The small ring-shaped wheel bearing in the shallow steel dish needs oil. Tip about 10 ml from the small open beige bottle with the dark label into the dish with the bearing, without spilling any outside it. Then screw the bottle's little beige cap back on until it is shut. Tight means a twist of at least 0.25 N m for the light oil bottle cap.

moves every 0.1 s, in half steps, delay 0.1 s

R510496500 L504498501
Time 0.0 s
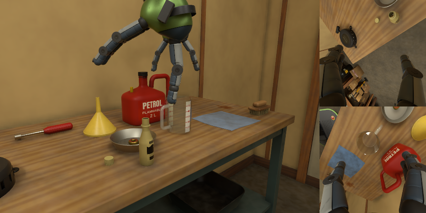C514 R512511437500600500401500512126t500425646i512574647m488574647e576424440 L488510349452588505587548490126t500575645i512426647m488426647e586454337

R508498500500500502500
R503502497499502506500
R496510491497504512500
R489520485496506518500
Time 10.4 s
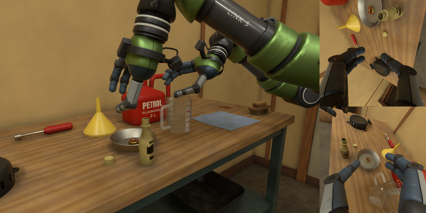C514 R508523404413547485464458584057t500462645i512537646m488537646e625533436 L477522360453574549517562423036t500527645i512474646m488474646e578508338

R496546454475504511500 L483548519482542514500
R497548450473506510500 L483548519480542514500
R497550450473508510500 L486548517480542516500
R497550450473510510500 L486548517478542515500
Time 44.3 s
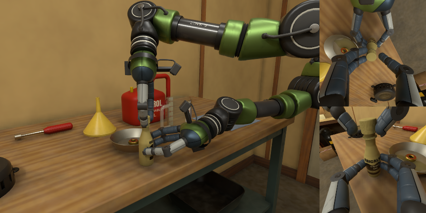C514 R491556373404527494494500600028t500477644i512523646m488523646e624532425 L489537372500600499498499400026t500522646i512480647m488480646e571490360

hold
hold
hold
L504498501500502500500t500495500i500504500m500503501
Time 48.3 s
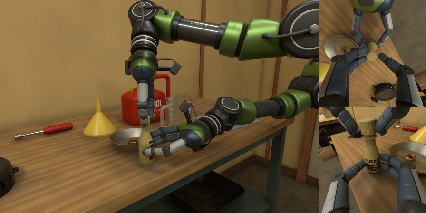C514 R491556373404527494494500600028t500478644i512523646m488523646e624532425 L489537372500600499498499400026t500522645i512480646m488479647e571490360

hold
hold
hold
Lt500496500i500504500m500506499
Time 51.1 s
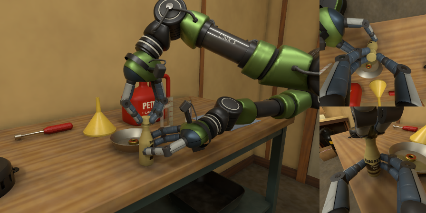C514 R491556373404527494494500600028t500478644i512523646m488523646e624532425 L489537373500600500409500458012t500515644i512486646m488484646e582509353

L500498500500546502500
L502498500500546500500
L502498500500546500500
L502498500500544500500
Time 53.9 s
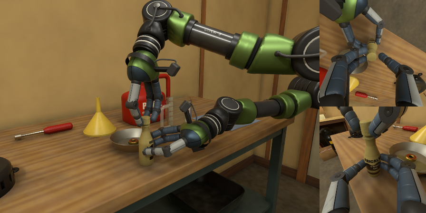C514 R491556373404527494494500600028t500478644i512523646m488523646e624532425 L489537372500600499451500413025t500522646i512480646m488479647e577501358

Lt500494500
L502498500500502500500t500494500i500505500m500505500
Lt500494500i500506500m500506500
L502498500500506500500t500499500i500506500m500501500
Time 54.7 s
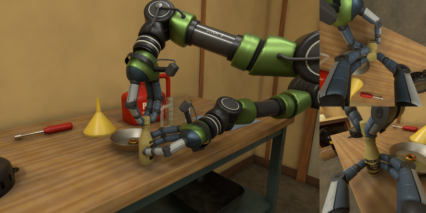C514 R491556373404527494494500600028t500478644i512523646m488523646e624532425 L489537372500600499440500420014t500515645i512485647m488484647e578502357

L502498500500554500500t500484493m500514495
L502498500500554500500m500514495
L502498500500554500500t500483492i500513495m500515494
L502498500500554500500t500481491i500514494m500516493
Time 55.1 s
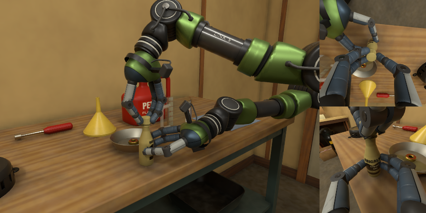C514 R491556373404527495494500600029t500478644i512523646m488523646e624532425 L489537372500600499419500442012t500514645i512485646m488485647e581507355

L502498500500556500500t500479490i500516494m500518493
L502498500500554500500t500478489i500517493m500519492
L502498500502544500500
R502498500500500500500 L502498500500484500500
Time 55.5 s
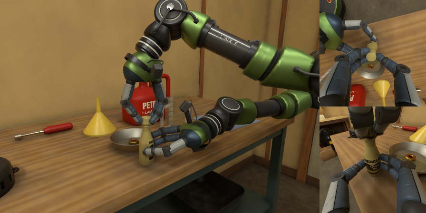C514 R491556373404527495495500600029t500477645i512523646m488523646e624532425 L489537373500600499405500468012t500514645i512485646m488486646e583510353

hold
Rt500523490i500483495
hold
hold
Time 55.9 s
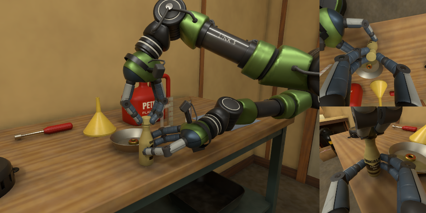C514 R491556373404527495495500600029t500477644i512523646m488523646e624532425 L489537373501600499409500459012t500514645i512485646m488485646e582509353

L502498499500508500500
L502498500500516500500
L502498500500522500500
L502498500500524502500t500479490i500519492
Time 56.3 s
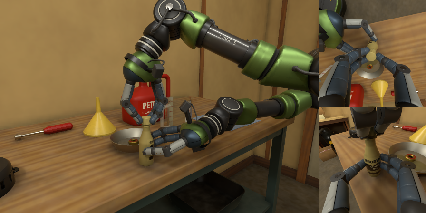C514 R491556373404527495495500600028t500477644i512523646m488523646e624532425 L489537373501600499408500462012t500514645i512485646m488485646e582510353

L502498500500524502500
L502498499500526500500
L502498500500526500500
L502498500500524500500m500516493
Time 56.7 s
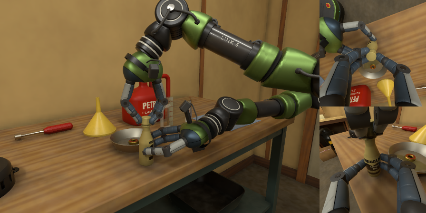C514 R491556373404527495495500600029t500477644i512523646m488523646e624532425 L489537373500600499403500474012t500514645i512484646m488486646e583511352

L502498500500518500500
hold
hold
hold
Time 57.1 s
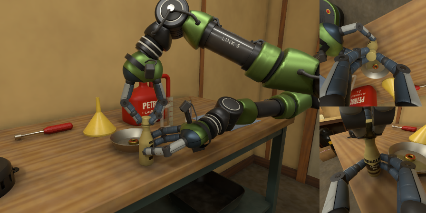C514 R491556373404527496495500600029t500477644i512523646m488523646e624532425 L489537373501600499401500484011t500514645i512484646m488487646e584511351

hold
L502498499500510500500
L502498499500516500500
hold
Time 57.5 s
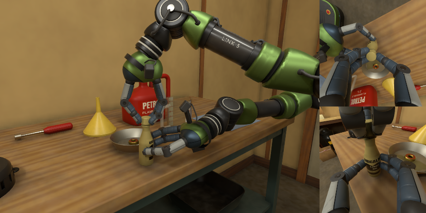C514 R491556373404527496495500600029t500477644i512523646m488523646e624532425 L489537373501600499401501486011t500514645i512484646m488487646e584511351

L502498500500510502500
hold
hold
L502498500500502500500
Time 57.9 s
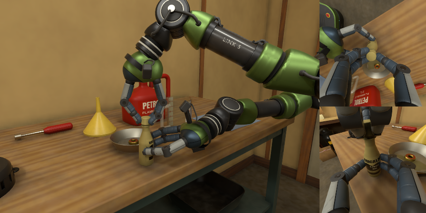C514 R491556373404527496495500600029t500477644i512523646m488523646e624532425 L489537373500600499400500491011t500514645i512484646m488487646e584512351

hold
Lt500489496i500511496m500508497
Lt500501500i500501500m500501500
Lt500502500i500499500m500498500
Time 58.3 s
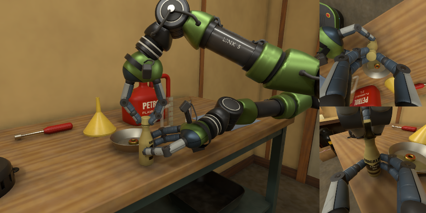C514 R491556373404527496495500600029t500477644i512523646m488523646e624532425 L489537373500600499400500491012t500514645i512484647m488487646e584512351

Lt500502500i500498500m500497500
Lt500503500i500497500m500495500
Lt500508500i500493499m500490500
Lt500514500i500487499m500482500
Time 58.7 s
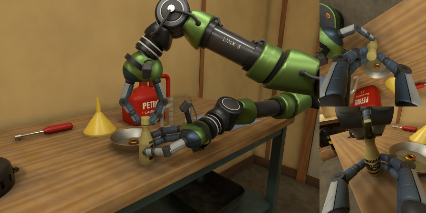C514 R491556373404527495495500600029t500477644i512523646m488523646e624532425 L489537373500600499400500492019t500518645i512480647m488483646e584512351

Li500490500
L504498501m500492500
hold
hold
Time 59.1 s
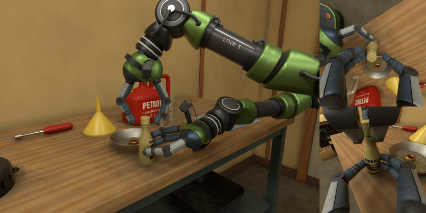C514 R491556373404527495495500600028t500478644i512523647m488523646e624532425 L489537373500600499400500492044t500531645i512470647m488469646e584512351

L502494500m500501501
L502486500
L502470500
L502454500
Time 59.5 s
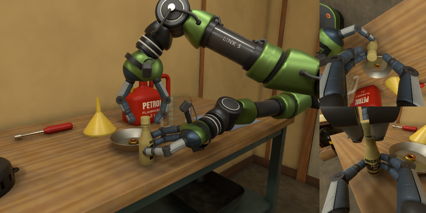C514 R491556373404527495495500600028t500478644i512523647m488523646e624532425 L489536373500600499400500492045t500531645i512470647m488469647e584512351

L502440500
L502442500
L504452501
L502466500
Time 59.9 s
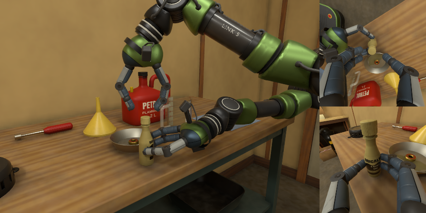C514 R491556373404527495495500600028t500478644i512523647m488523646e624532425 L489528373500600499400500492044t500531645i512470647m488470647e582509351

hold
hold
hold
hold
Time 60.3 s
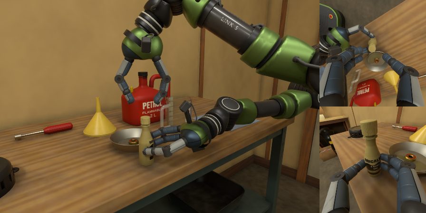C514 R491556373404527495495500600028t500478644i512523647m488523646e624532425 L489525373500600499400500492044t500531645i512470647m488470647e580508352

Rt500512496i500490497m500490497 L502496490
Rt500499500i500499500m500499500 L501494480
Rt500498500i500501500m500501500 L499490459
Rt500498500i500503500m500503500 L497486442
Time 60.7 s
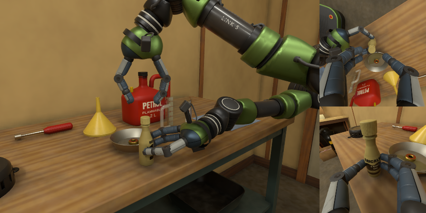C514 R491556373404527495495500600031t500476644i512524647m488524647e624532425 L489524371500600499400500492044t500531645i512470647m488470647e580508351

R504498499t500497500i500504500m500504500 L494484429
R510496500t500492500i500509500m500508500 L493482426
R526490502t500487501i500511500m500511500 L496486439
R544486504t500490501m500509500 L498488454
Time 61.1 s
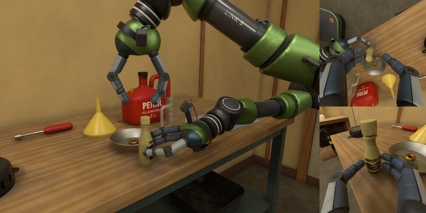C514 R492556373404527495495500600039t500473644i512528647m488528647e625532425 L488522361500600499400500492044t500531645i512470647m488470647e579508346

R561478504
R573472505 L502494490
R571460504t500499500
R565454505
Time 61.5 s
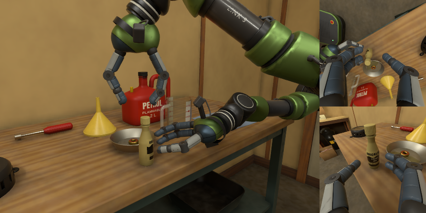C514 R501553373404527495495500600057t500463645i512537647m488537647e632536428 L487521355500600499400500492044t500531645i512470647m488470647e579508344

R547456503
R533466501
R518478502
hold
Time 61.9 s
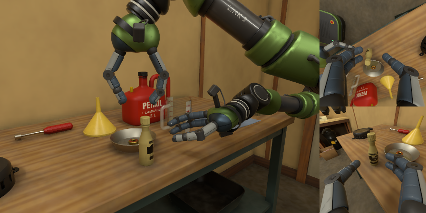C514 R508547374404527495495500600057t500462645i512537647m488537647e640538430 L487521355500600499400500492044t500531645i512470647m488470647e578508344

hold
hold
hold
hold
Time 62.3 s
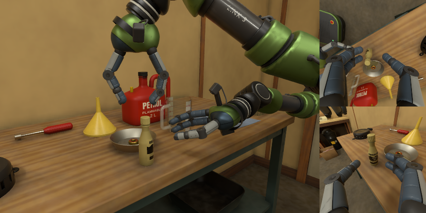C514 R509546374404527495495500600057t500462645i512537647m488537647e641538430 L487521355500600499400500492044t500531645i512470647m488470647e578508344

hold
hold
hold
hold
